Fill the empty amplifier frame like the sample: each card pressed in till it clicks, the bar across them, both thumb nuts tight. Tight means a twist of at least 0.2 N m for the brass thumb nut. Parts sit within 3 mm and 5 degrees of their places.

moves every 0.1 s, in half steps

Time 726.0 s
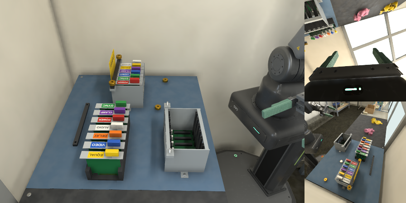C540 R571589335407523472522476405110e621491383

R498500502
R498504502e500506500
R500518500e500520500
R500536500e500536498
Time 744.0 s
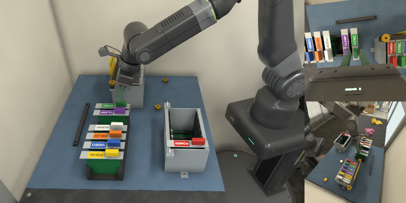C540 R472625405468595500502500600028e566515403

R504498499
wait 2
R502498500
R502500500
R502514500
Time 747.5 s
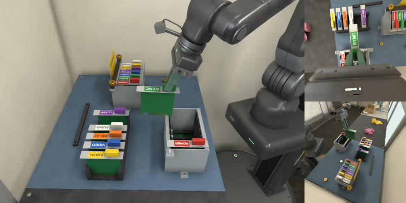C540 R514596379464593501502500600012e611502409

R595500442
R593504443
R585512446498498500500
R558524464
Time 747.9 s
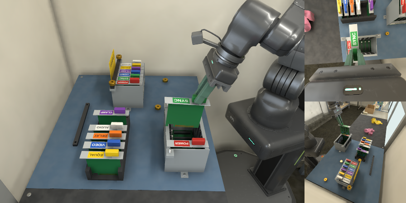C540 R531597369463593501502500600012e620501415

R529530482
R507526495500500500500
R502516498
hold
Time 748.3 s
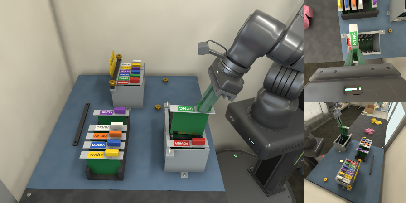C540 R535603366463593501502500600012e619501414

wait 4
R498500502
R496500503
hold
R500500500
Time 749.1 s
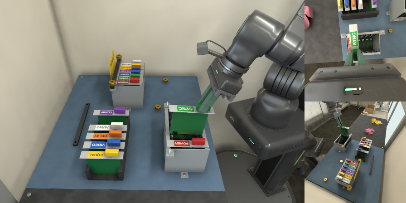C540 R535603367463593501502500600012e619501414

hold
hold
R502504500
R504510499498500502500
R502514502
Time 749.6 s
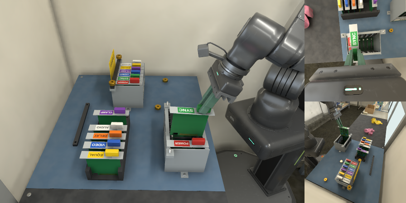C540 R535605366462592500502501600012e619501414

R500512502
R502510500
R504510499
R502512502
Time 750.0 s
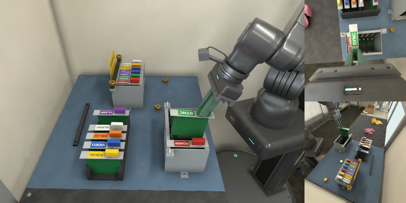C540 R535607366462592500502501600012e618501413

R496516503499500496500
R492524502500500492500
R492534500500500492500
R496548499
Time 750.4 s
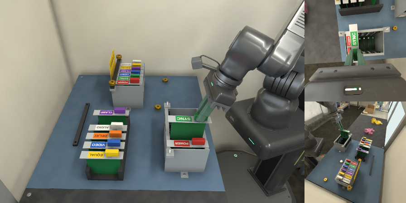C540 R534612366466594500502501600012e614502409

R498558500
R500562500
R500560502
R502546502
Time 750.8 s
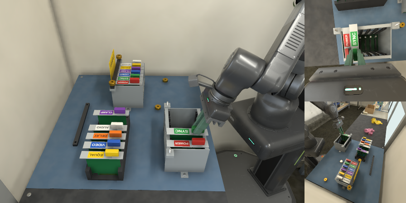C540 R534626367466594500502500600012e606503400

R502532500
R500526500
R500530502
R502530502500500500500
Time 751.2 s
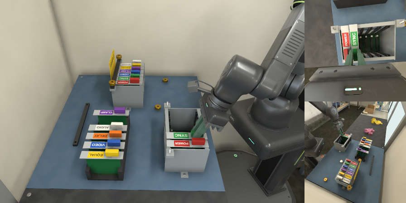C540 R534630366466594500502501600012e603504397

R502532502
R502532502
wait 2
R500514502
R500504502500500498510
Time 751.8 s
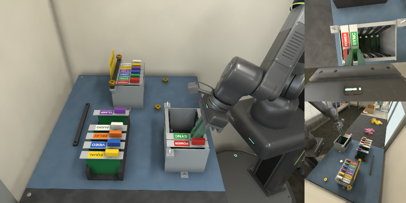C540 R534631366465594500502501600012e602504396

R502502502500500498506
hold
R502500502
hold
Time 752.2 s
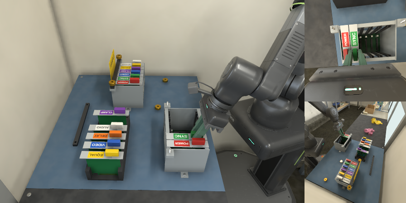C540 R534631366465594500502501600017e602504396

R500500500500500498500
R500500500
hold
hold
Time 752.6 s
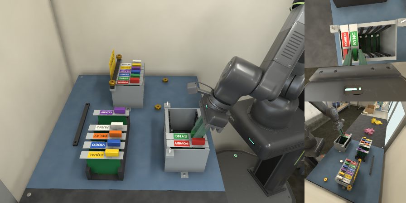C540 R534631366466594500502501600018e602504396

R500482500
R496462501500500500510
R475448499
R448446496
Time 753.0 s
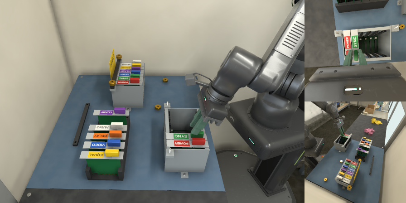C540 R532624366466594500502501600018e605503400

R419464492
R402486491
R396498490
R396500490
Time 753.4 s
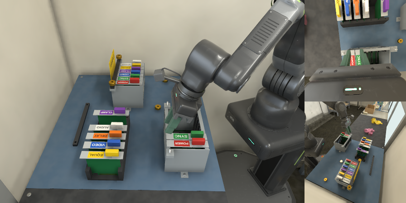C540 R512619364467594500502501600028e595505395

R396500490
R398500492
R398498492500500502500
R398500490
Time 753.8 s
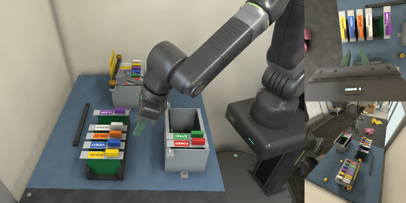C540 R487619362467594500502500600028e580511389

R402504491
R413510493
R444516495500500502500
R475522497
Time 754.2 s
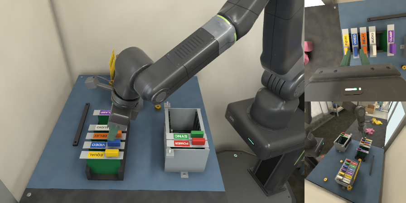C540 R471623360467594501502500600028e567519384

R494518499
R500510502
R502504502
hold
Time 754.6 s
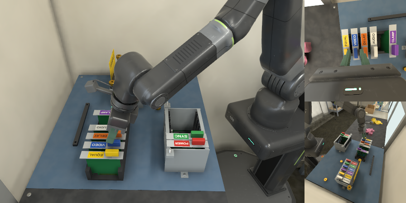C540 R471625360466594500502500600028e565520383

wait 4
R502498502
hold
R502498502
hold
hold
R502516502
R502532502
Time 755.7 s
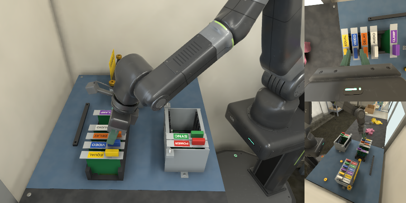C540 R471626360466594500502500600028e565520383

R502538502
R502534502
R502520502
hold
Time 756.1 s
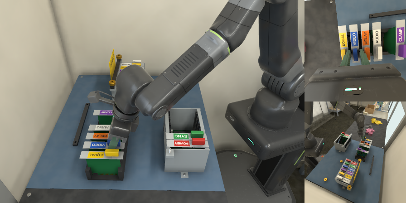C540 R471633360466594500502500600028e562523382

hold
R502498502500500500472
hold
R500500500
hold
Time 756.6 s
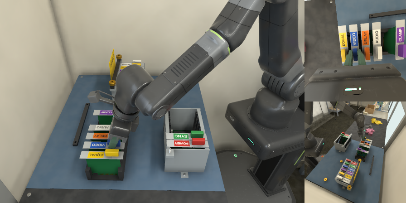C540 R471633360466594501502500600014e562523382

hold
hold
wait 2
R502480502
R502458502
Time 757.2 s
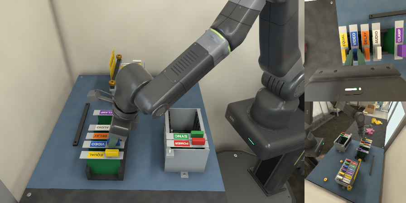C540 R471631360466594501502500600012e562522382

R502428502
R502408502
R509396502
R519398504
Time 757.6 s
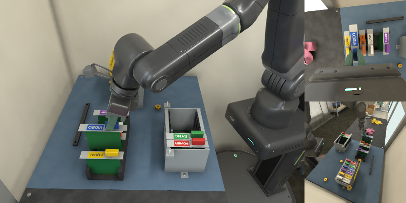C540 R472614360466594500502500600012e570517386

R540408508500500502500
R564424514
R586448520500500502500
R596470522
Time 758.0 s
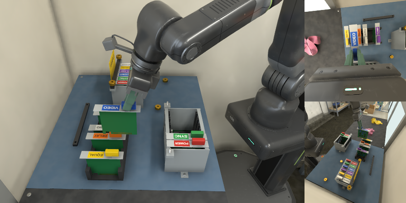C540 R484598363465594501502500600012e585509393

R600486521500500502500
R602494520500500502500
R604498522500500502500
R605498524500500502500
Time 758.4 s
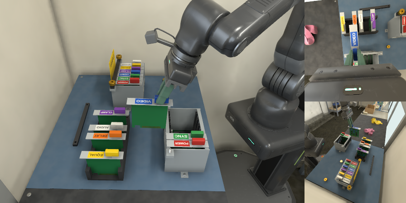C540 R509596368463593501502500600012e603503402

R604498522
R602500520500500502500
R596508522
R586514520498500502500
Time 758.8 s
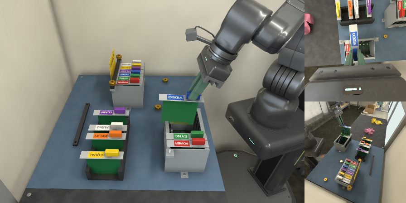C540 R530597372461592501502500600012e620501415

R555524511
R524528505
R504524501
R500514500
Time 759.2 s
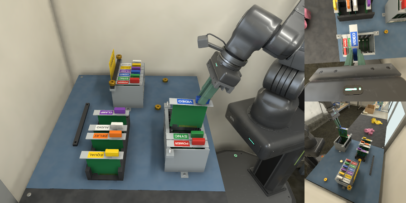C540 R535602374461592500502500600012e623502418

hold
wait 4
R498500500
hold
hold
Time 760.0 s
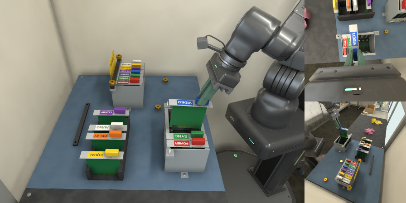C540 R535603373461592500502500600012e622502418

hold
R502504500
R502510500500500502500
R502512500
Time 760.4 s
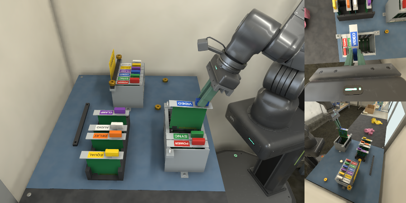C540 R535604373460592501502500600012e622502417

R502512500500502502500
R504510501
R504508501500500500500
R500510500500498498500
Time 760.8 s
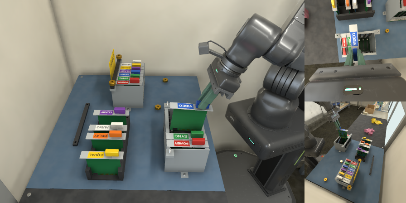C540 R536607373460592501502500600012e621502417

R496516499499500496500
R492526500501500494500
R492536500500500492500
R494548501
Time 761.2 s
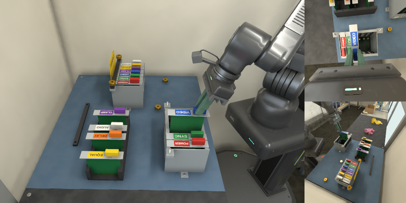C540 R534612373464593501502500600012e617501412

R498558500
R500562502
R500558502
R500546502
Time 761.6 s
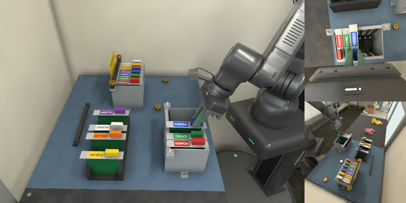C540 R534626374464593501502500600012e608502404

R502534500
R500526500
R502528502
R502530502
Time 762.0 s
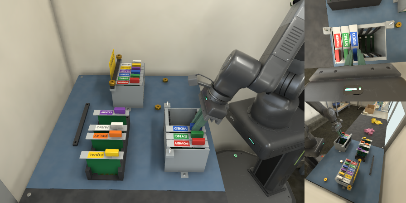C540 R534629373464593501502500600012e604503400

R502532502
R502532502
hold
hold
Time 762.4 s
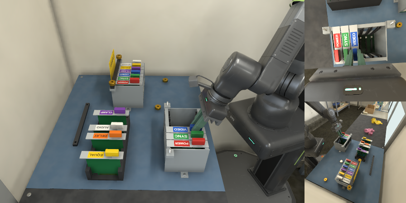C540 R534630373463593501502500600012e603503399

hold
R500514502
R500504502501500496510
R500502502501500496506
hold
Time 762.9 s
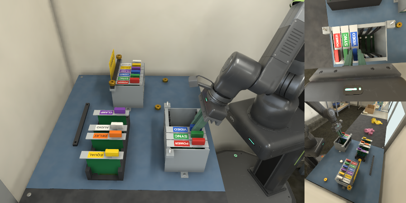C540 R534631373463593501502500600022e604503400

R502500500
hold
hold
hold
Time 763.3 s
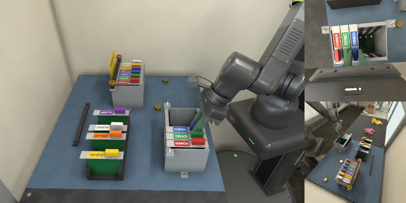C540 R534631373464593501502500600018e604503400

hold
hold
R500480500
R495460503500500500510
R472446512
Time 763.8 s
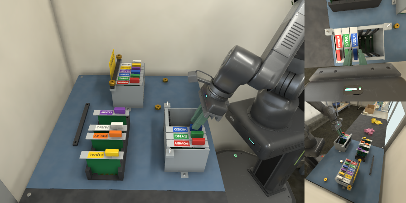C540 R533625374465593501502500600018e607503402

R445448521
R420466530500500498500
R405488535
R397498537
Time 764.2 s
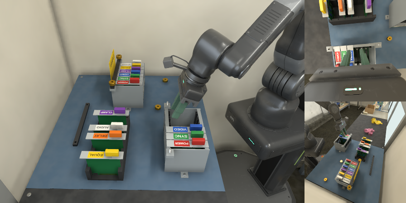C540 R515619380466594501502500600028e603503403

R397500537500502500500
R400500538
R400500538502500500500
R400500538
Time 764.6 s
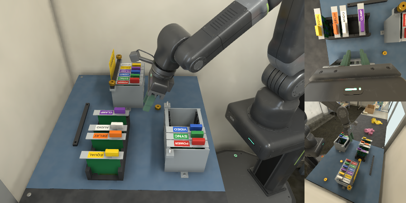C540 R493619388467594501502500600028e587507400

R402502538500500500500
R403504536500500500500
R413508532
R441518522500500500500
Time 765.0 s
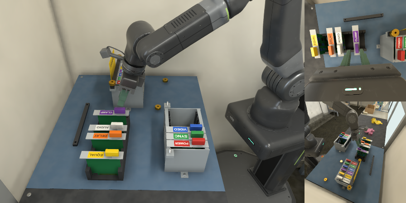C540 R475620395467595501502500600028e571513400

R474524511
R495520503
R500512500
hold
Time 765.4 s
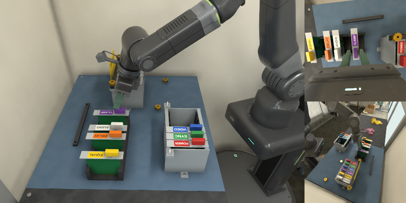C540 R471625396467595501502500600028e566516399

hold
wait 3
R504498501
hold
hold
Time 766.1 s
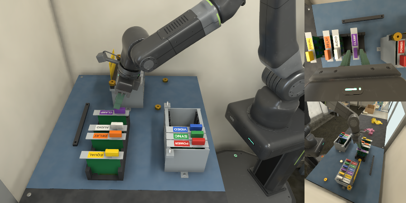C540 R472625396467594501502500600028e566516399

R502498500
hold
R502502500
R502516500
R502530500
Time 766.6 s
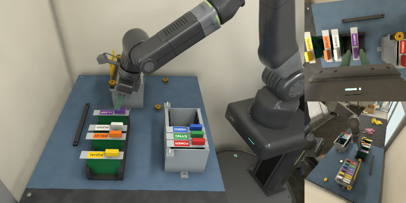C540 R472626396467594501502500600028e565516399

R502538502
R502534502
R502520502
hold
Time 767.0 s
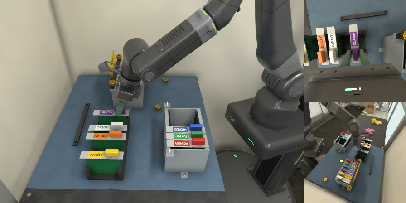C540 R472633396467594501502500600028e562518398

hold
R502498500500500500472
hold
hold
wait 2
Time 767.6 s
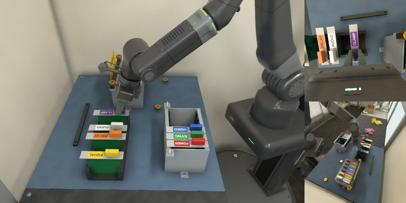C540 R472633396467595501502500600012e562518398

hold
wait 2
R502480500
R502458500
R502428500
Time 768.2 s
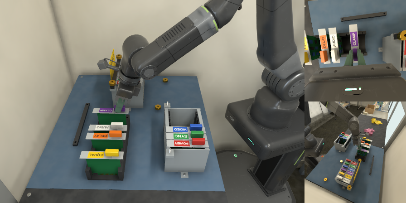C540 R472629396467595501502500600012e564517399

R504408501
R510396498
R520398496
R541408490
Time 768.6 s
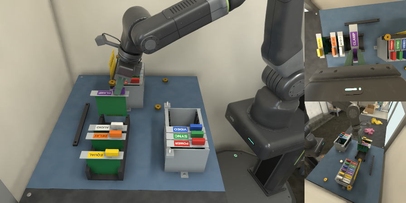C540 R474609396467595501502500600012e575511401

R562424485500500502500
R584448479
R595470475500500502500
R599486474500500502500
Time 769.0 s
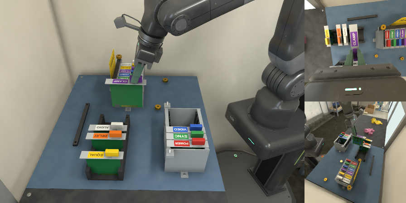C540 R490597392466594501502500600012e593505404

R603494475
R603498475498500502500
R603500475
R603500475500500502500
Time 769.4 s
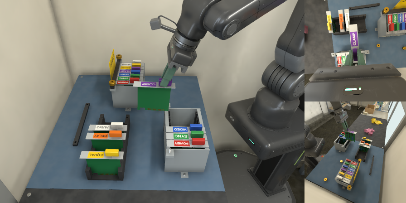C540 R512596386464593501502500600012e612502410

R601500476500500502500
R595506477
R586514479
R554524485500500500500
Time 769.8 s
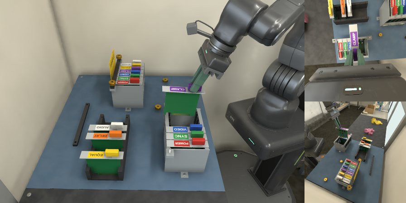C540 R530597382463593501502500600012e626502420

R523528493
R504524497
R500514500
hold
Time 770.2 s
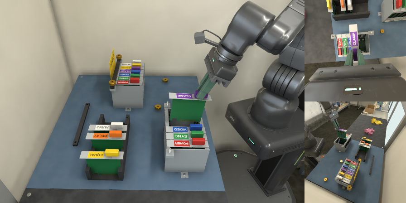C540 R535602380463593501502500600012e625502420

R500500500
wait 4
R498500500
hold
hold
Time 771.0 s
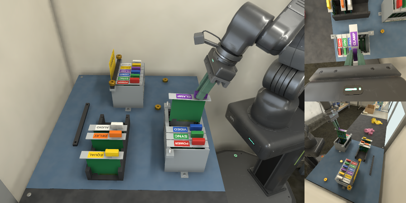C540 R535603380463593501502500600012e625502419

hold
R500504500
R500510500
R500512502500500502500
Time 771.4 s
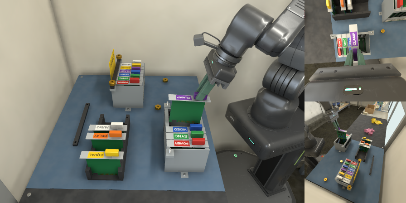C540 R535604380463593501502500600012e625502419

R502512502
R504510499
R504510499
R500512500500500498500
